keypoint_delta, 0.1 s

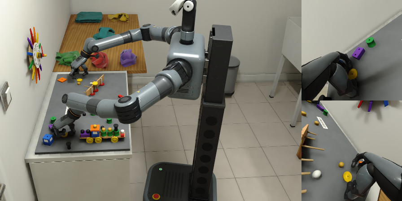R -420 1035 1795, -1 100 1, -85 0 -53, 28, tips 17 16 108, 27 77 109, 6 44 75, -13 41 66. L -398 1056 1258, 0 100 0, 98 0 20, 21, tips 18 -20 108, 26 -71 109, 6 -44 75, -13 -40 67. Base. Camera 1073, 1 55 83, 100 -3 0

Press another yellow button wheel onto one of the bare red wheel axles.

R500500500505500502497500498t500499500i500500500m500501499r500500500 L500503500496501499504501501t500499500i500505500m500500499r500500500 B500500500
